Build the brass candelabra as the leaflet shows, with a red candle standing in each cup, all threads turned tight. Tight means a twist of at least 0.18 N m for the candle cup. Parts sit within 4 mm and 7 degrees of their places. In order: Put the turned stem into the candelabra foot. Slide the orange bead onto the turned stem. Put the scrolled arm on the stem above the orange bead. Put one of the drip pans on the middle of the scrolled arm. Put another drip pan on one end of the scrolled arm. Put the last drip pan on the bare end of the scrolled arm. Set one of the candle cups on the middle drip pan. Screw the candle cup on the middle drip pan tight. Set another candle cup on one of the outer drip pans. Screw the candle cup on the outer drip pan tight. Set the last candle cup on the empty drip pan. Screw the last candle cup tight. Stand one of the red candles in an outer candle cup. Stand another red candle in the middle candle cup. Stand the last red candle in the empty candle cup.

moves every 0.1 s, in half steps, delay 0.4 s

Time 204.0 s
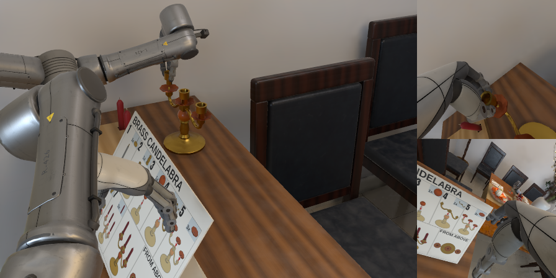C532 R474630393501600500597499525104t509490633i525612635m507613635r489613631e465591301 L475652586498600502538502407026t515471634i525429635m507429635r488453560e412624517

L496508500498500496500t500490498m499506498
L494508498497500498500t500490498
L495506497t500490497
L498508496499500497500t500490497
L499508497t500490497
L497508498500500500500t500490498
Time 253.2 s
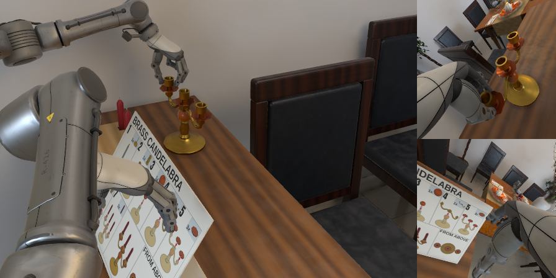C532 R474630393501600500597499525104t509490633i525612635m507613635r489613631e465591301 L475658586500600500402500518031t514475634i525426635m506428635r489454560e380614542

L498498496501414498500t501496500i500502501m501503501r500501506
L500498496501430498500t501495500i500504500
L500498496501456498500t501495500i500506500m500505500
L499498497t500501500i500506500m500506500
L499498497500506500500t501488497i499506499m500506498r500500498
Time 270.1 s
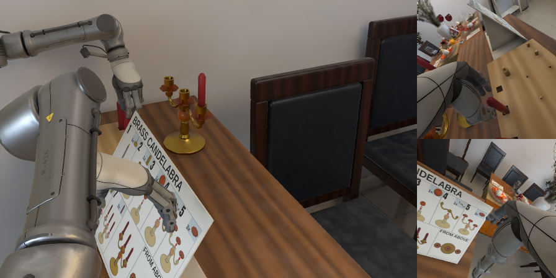C532 R474630393501600500597499525104t509490633i525612635m507613635r489613631e465591301 L445673560500600500440500580035t514475634i526424635m507423635r489457571e355621545

L499504497t502489500i500508500m500511500
Lt501495500i500506500m500506500
Lt501496500i500504500m500505500
Lt500497498i499502499m500502498
Lt501492497i499503498m500503498r500500497
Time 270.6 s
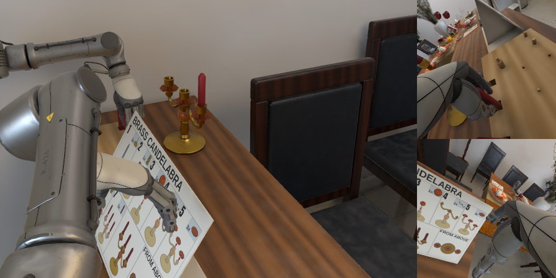C532 R474630393501600500597499525104t509490633i525612635m507613635r489613631e465591301 L445684560500600500440500580021t515468634i526432636m507431636r489457571e356627543

Lt501488496i499504498m500504497
Lt501489497r500500497
Lt501490497i499506499m500505498r500500497
Lt500490497r500500497
Lt500490497r500500497
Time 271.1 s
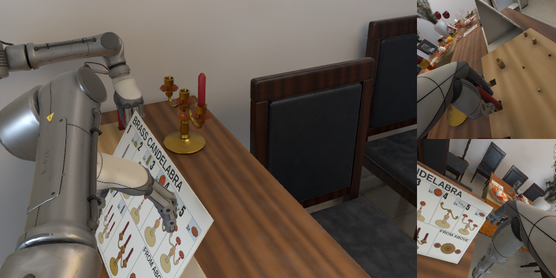C532 R474630393501600500597499525104t509490633i525612635m507613635r489613631e465591301 L445684559500600500440500580014t516465634i526435635m507435635r489456570e356627543

L498488499t500491497r500500497
L498472499t500490497r500499497
L504448500500494500500t500490497r500499497
L515428507498486499500t500490497i499505498r500499497
L529414514498478499500t500490497r500499498
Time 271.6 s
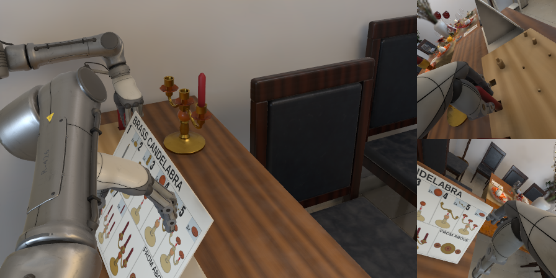C532 R474630393501600500597499525104t509490633i525612635m507613635r489613631e465591301 L445683559500600500440500580013t516464634i526435636m507435635r489456565e356627543

L545410519497474498500t500490497
L556408520497472498500t500490497r500498499
L561410516498472499500t500490497
L565414514499470497500t500490497
L570416510499470497500t500490497
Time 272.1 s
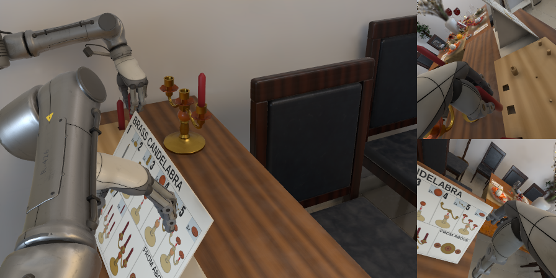C532 R474630393501600500597499525104t509490633i525612635m507613635r489613631e465591301 L450667562500600499431501573014t516465634i526435635m507435635r489455561e356622545

L574420503499468497500t500490497
L579424496500468496500t500490497
L576442490500470496500t500490497
L569464485500472496500t500490497e549486487
L549490487499480497500t500490497
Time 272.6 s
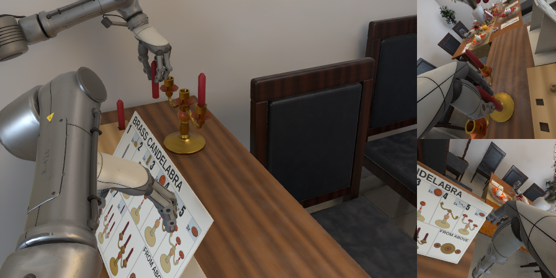C532 R474630393501600500597499525104t509490633i525612635m507613635r489613631e465591301 L468644567502600497414503551013t516465634i526435635m507435635r489453560e369612546

L523510491t500490497
L506516494t500490497
L500510496t500490497
L498502496501500498500t500490497
L498498496t500490497
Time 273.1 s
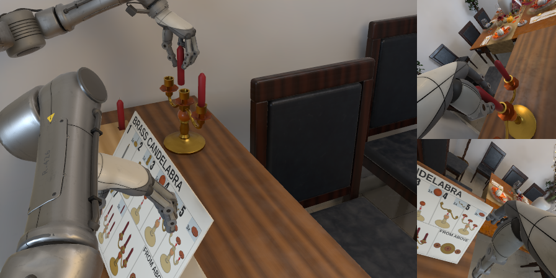C532 R474630393501600500597499525104t509490633i525612635m507613635r489613631e465591301 L486634565505600496405506530013t516465634i526435635m507435635r489453560e382607543

Lt500490497
L499500497t500490497
L499504497499500502500t500490497
L501508498t500490497
L503508499t500490497
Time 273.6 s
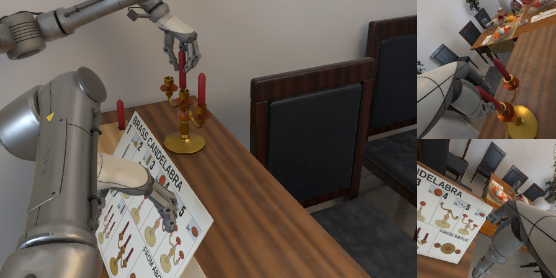C532 R474630393501600500597499525104t509490633i525612635m507613635r489613631e465591301 L486637564506600497405506530013t516465634i526435635m507435635r489453560e382609543

L504506498t500490497
L502506497t500490497
L499506497t500490497
L497508498t500491497
L497508498t500491497
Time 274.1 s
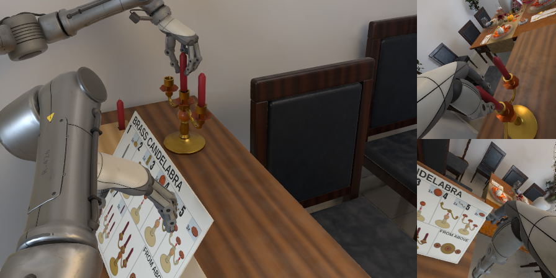C532 R474630393501600500597499525104t509490633i525612635m507613635r489613631e465591301 L487639565505600496405506530013t516465634i526435635m507435635r489453560e384609542

L498508496t500490497
L498508496t500490497
L498510496t500490498
L498510496t500490498
L497508498t500490497
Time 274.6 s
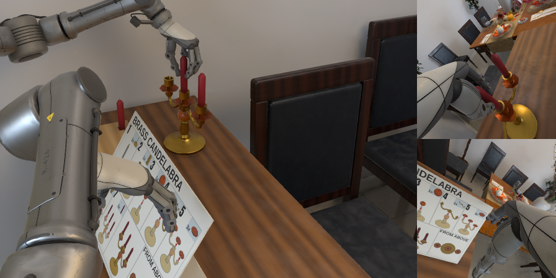C532 R474630393501600500597499525104t509490633i525612635m507613635r489613631e465591301 L488642565505600496405506530014t516465633i526435635m507435635r489453560e384610541

L497504498t500490497
Lt500490497
Lt500491497
Lt500491497
Lt500492498m499504499
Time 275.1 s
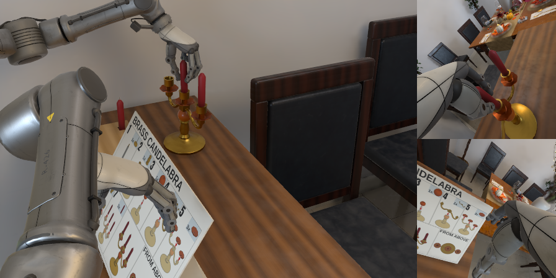C532 R474630393501600500597499525104t509490633i525612635m507613635r489613631e465591301 L488645565505600496405506530013t516465634i526435635m507435635r489453560e384612541

Lt500496499i500502499m500502499
Lt500500501i500499500m501500500
Lt500501500m501499500
Li500499500m500499500
Lt500501499i500499500m500499500
Lt500502500i500498500m500498500
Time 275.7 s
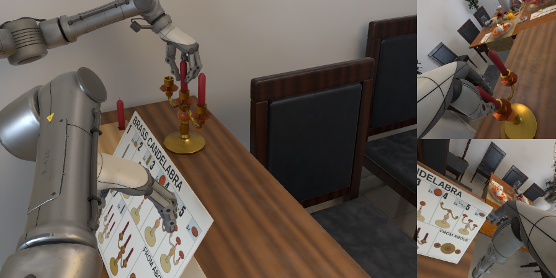C532 R474630393501600500597499525104t509490633i525612635m507613635r489613631e465591301 L488645565505600496405506530014t516465634i526435635m506435635r489453560e384612541

Lt499506500i500493500m500493500r500501502
Lt499506500i500492500m499492500r500502505
Lr500501506
Lr500501506
Lr500501505
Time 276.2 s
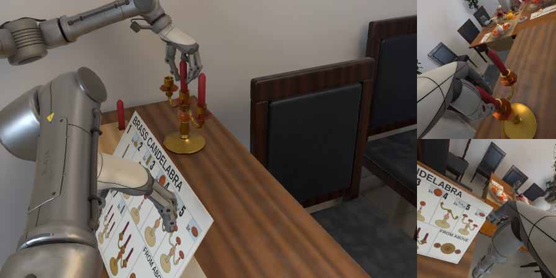C532 R474630393501600500597499525104t509490633i525612635m507613635r489613631e465591301 L487645565505600496405506530018t516467634i526433635m507433635r489453560e384612541

Lr500502505
hold
hold
L498486496
L498468496
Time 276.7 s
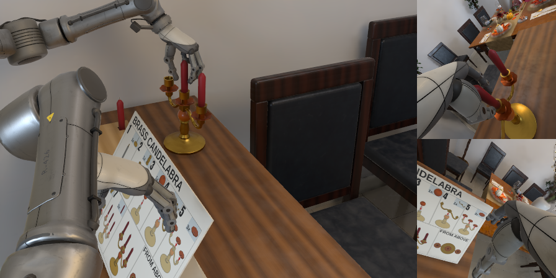C532 R474630393501600500597499525104t509490633i525612635m507613635r489613631e465591301 L487645565505600496405506530032t515473634i526425635m506425635r489455568e384612541

L499442497
L499420497
L498422496
L498442496
L498468496
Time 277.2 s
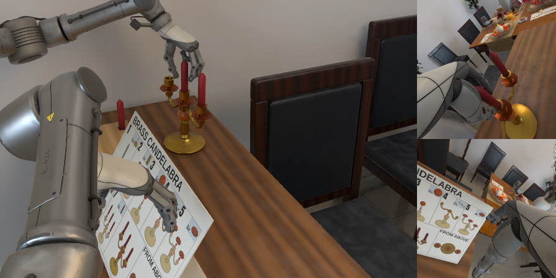C532 R474630393501600500597499525104t509490633i525612635m507613635r489613631e465591301 L487642565505600496405506530032t515473634i526425635m506425635r489457571e384611541

L497486498
hold
hold
hold
hold
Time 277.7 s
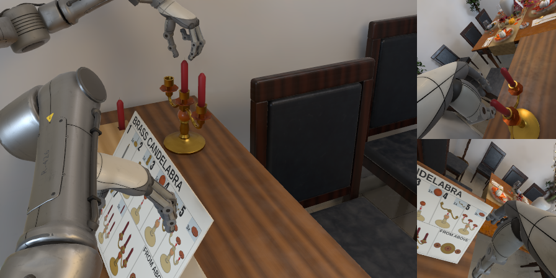C532 R474630393501600500597499525104t509490633i525612635m507613635r489613631e465591301 L488626565505600496405506530032t515473634i526425635m506425635r489457571e386604542

hold
L499498494
hold
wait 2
Le517508492
Le532528480
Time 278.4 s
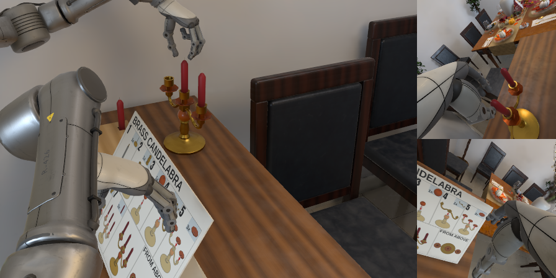C532 R474630393501600500597499525104t509490633i525612635m507613635r489613631e465591301 L487626565505600496405506530032t515473634i526425635m506425635r489457571e386603543

Le543540471
Le549538465
Le550534463
L497496498e565538451
Le555524459
hold
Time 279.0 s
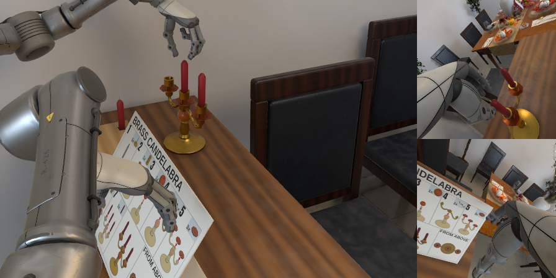C532 R474630393501600500597499525104t509490633i525612635m507613635r489613631e465591301 L488626564505600496405506530032t515473634i526425635m506425635r489457571e390609539

hold
hold
L494482498502498501500t500502500i500498500m500498500
L490468501
L472466510502494501500
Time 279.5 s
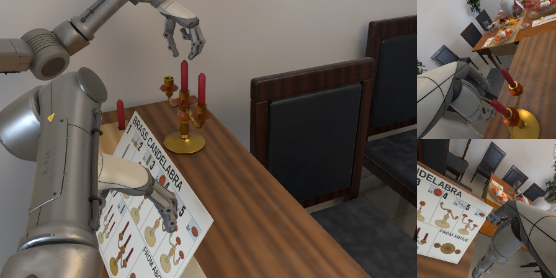C532 R474630393501600500597499525104t509490633i525612635m507613635r489613631e465591301 L488626564505600496405506530032t515473634i526425635m506425635r489457571e399616531

L450478522501488503500
L429506533501486503500
L416532534501486503500
L414550530502488504500
L417558522502488504500e437560502
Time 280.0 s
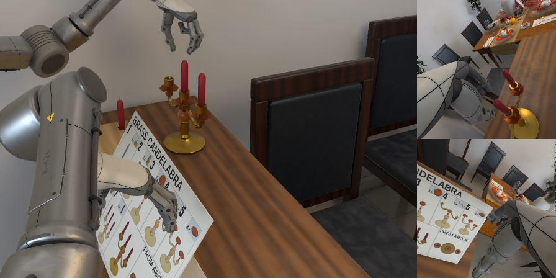C532 R474630393501600500597499525104t509490633i525612635m507613635r489613631e465591301 L485622566504600497404505527035t514475634i526423635m506423635r489457571e398615533

L419564514501490503500
L420568510501490503500
L421568508501490503500
L423570505501490503500
L428572501501490503500
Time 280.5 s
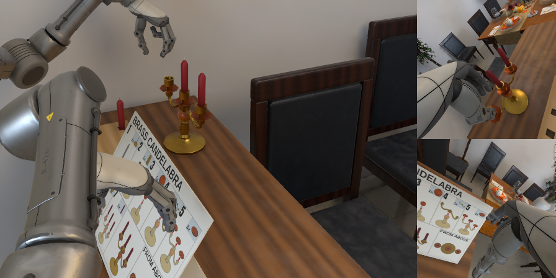C532 R474630393501600500597499525104t509490633i525612635m507613635r489613631e465591301 L464631574502600499401502515036t514475634i526423635m506423635r489457571e381627536

L436570496501492503500
L456554495501496503500
L476536494
L491516496
hold
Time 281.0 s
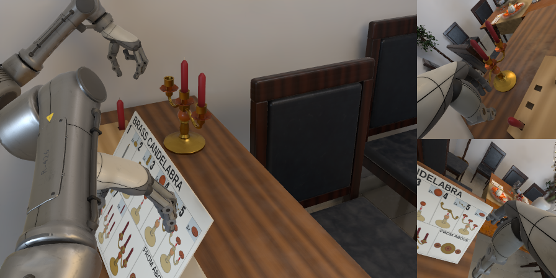C532 R474630393501600500597499525104t509490633i525612635m507613635r489613631e465591301 L443650577501600500400501505036t514475634i526423635m506423635r489457571e361643533

L499498497
hold
L498500496
L499512497
L501532498e507514485
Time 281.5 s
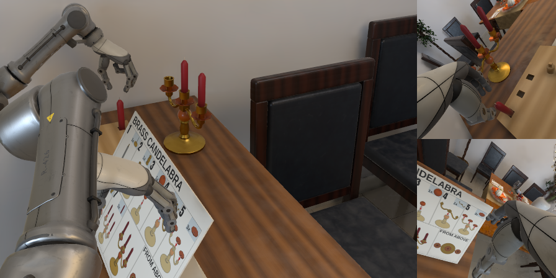C532 R474630393501600500597499525104t509490633i525612635m507613635r489613631e465591301 L437659577500600500400500504036t514475634i526423635m506423635r489457571e354649530

L501560498
L501582498
L499580497
L498562496t500499500i500501500m500501500
L498542496t501496500i500505500m500505500
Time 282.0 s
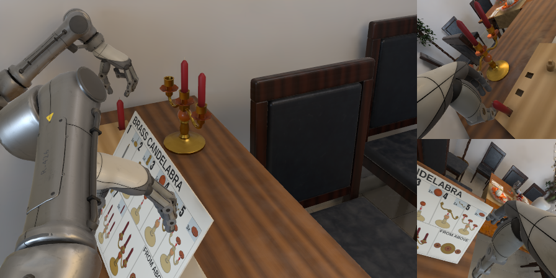C532 R474630393501600500597499525104t509490633i525612635m507613635r489613631e465591301 L437664577500600500400500504036t514475634i526423635m506423635r489457571e354650528

L498526499t501493501i500508500m500508500
L498512499t502490501i500511500m500511500
Lt502490500i500507500m500510500
Lt501496500i500505500m500505500
Li499501500m501500500
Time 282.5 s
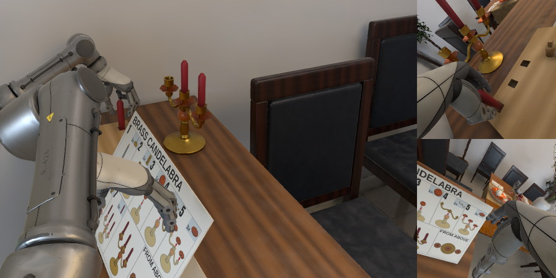C532 R474630393501600500597499525104t509490633i525612635m507613635r489613631e465591301 L437682576499600500400499504031t515473634i526426635m506426635r489457571e352656523

Lt500495498i499503499m500502498r500500499
Lt501490497i499504499m500504498r500500497
Lt501488496i499505498m499505497
Lt501489497m500505498r500500497
Lt501489497i499506498m500506498r500500497
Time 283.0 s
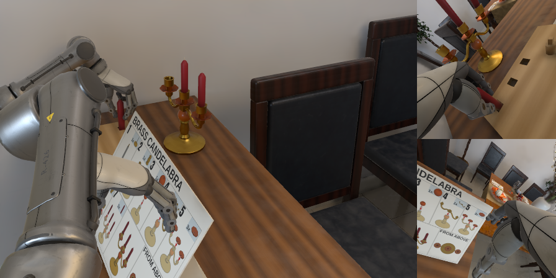C532 R474630393501600500597499525104t509490633i525612635m507613635r489613631e465591301 L437683577500600500400500504016t516466635i526434636m507434636r489457571e352656523

Lt500490497r500500497
Lt500490497r500500497
Lt500490497r500499497
L499496497t500489497r500499497
Lt500489497r500499497
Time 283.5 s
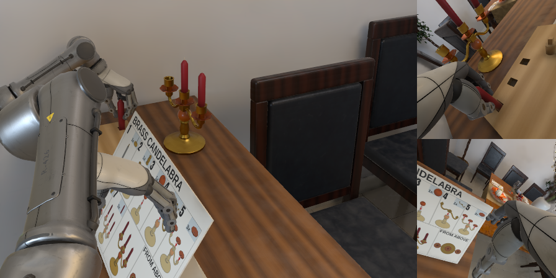C532 R474630393501600500597499525104t509490633i525612635m507613635r489613631e465591301 L437683577500600500400500504013t516464634i526435635m507435635r489457567e352656523

Lt500489497r500499498
Lt500489497r500499498
Lt500489497r500499499
Lt500489497r500498499
L498488499t500489497
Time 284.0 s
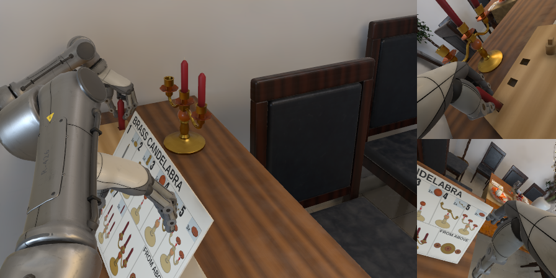C532 R474630393501600500597499525104t509490633i525612635m507613635r489613631e465591301 L437683577500600500400500504013t516464634i526435635m507435635r489456562e352656523

L498474499t500489497
L504454500501498498500t500489497
L511434505t500489497
L520418513500496500500t500489497
L531410518499494497500t500489497e548458529
L542406520499494497500t500489497e558454528
L549408520501496498500t500490497
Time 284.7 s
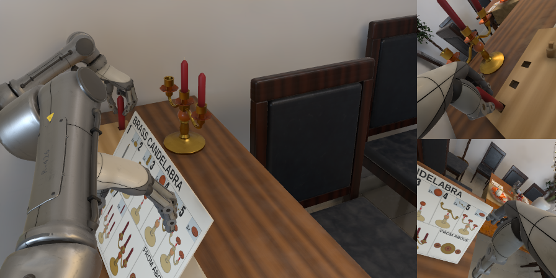C532 R474630393501600500597499525104t509490633i525612635m507613635r489613631e465591301 L438678577500600500400500503013t516464634i526435635m507435635r489453560e353655524

L555410519501494498500t500490497
L558412516502494497500t500489497
L563418512502494497500t500489497
L568422509500494496500t500489497
L573438502500492496500t500490497
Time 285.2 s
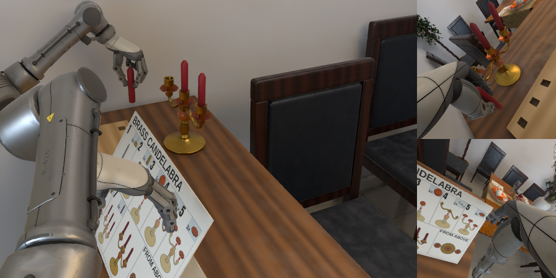C532 R474630393501600500597499525104t509490633i525612635m507613635r489613631e465591301 L447656582501600500400501499013t516465634i526435635m507435635r489453560e364644532

L572460496502492497500t500490497
L555486493t500490497
L529508492t500489497
L510516495t500489497i499505499
L499510497t500490497
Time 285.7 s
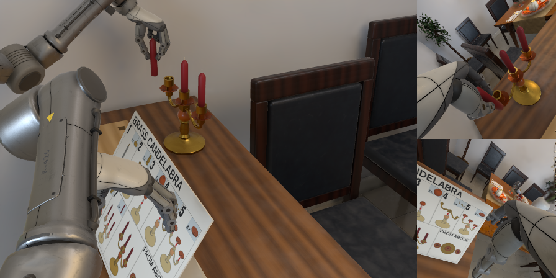C532 R474630393501600500597499525104t509490633i525612635m507613635r489613631e465591301 L466636586504600500400504493013t516465634i526435635m507435635r489453560e382627536

Lt500490497
L498498496501500498500t500490497
Lt500490497
Lt500490497
Lt500490497
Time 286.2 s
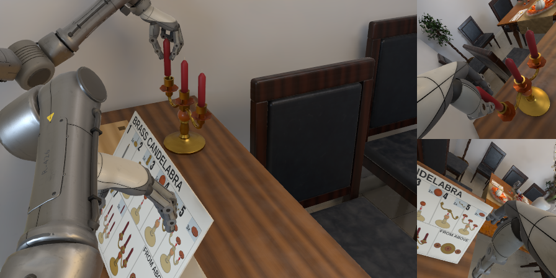C532 R474630393501600500597499525104t509490633i525612635m507613635r489613631e465591301 L474636585504600501401504491013t516465634i526435636m507435635r489453560e387625534

Lt500490497
Lt499490497
Lt499490497
Lt499490497
L498496496t499490497
Lt499490497
Lt499490497
L498502499497500501500t499490497
L498506499494500501500t499490497
L501506498t499490497
L503506499t499490497
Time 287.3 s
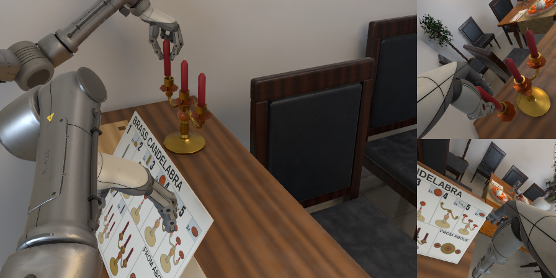C532 R474630393501600500597499525104t509490633i525612635m507613635r489613631e465591301 L474636585505600501401505491013t516465634i526435636m507435635r489453560e387626534

L503508499t499490497
L501506498t499490497
L499506497t499490497
L497508498t499490497
L497508498t499490497
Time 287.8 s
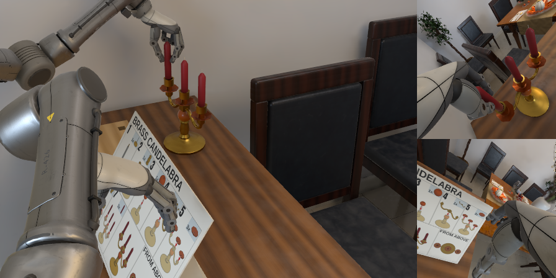C532 R474630393501600500597499525104t509490633i525612635m507613635r489613631e465591301 L474639586504600499401504491013t516465634i526435636m507435635r489453560e388625534

L498508496t499490497
L498508496t499490497
L498508496t499490497
L498508496t499490497
L498508496t499490497
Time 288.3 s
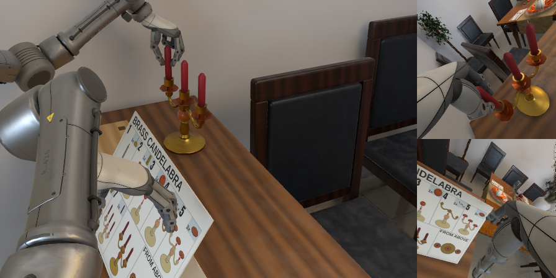C532 R474630393501600500597499525104t509490633i525612635m507613635r489613631e465591301 L474642586504600499401504491013t516465634i526435636m507435635r489453560e388626534

Lt499490497
Lt499490497
Lt499490497
Lt499490497
Lt499493498i500504498m500504498
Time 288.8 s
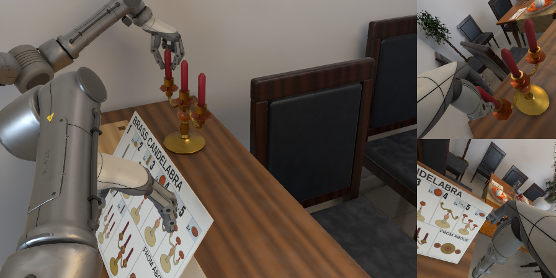C532 R474630393501600500597499525104t509490633i525612635m507613635r489613631e465591301 L474644586504600499401504491013t516464634i526435636m507435635r489453560e387628533

Lt500498500i500501500m500501500
Lt500501500i500499500m500499500
hold
Lt500501500i500499500m500499500
Li500499500m500499500
Lt499503500i500496500m500496500
Lt499507500i500492500m500492500r500502504
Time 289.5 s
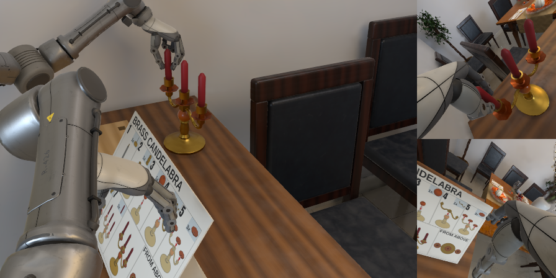C532 R474630393501600500597499525104t509490633i525612635m507613635r489613631e465591301 L474644586504600499401504491016t516466634i526434636m507434635r489453560e387628533

Lr500501505
Lr500501506
Lr500501506
Lr500501505
Lr500502504
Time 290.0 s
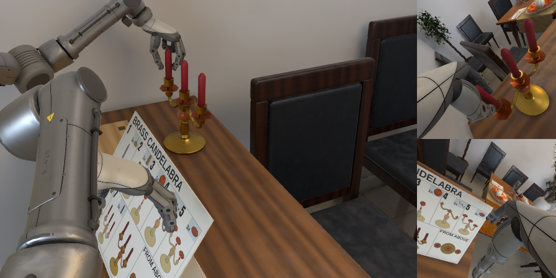C532 R474630393501600500597499525104t509490633i525612635m507613635r489613631e465591301 L474645586504600499401504491026t515471634i526428636m507428635r489454562e387628533

hold
L498494496
L498478496
L498458499
L498430499
L498412496t500501500i500498500m500498500
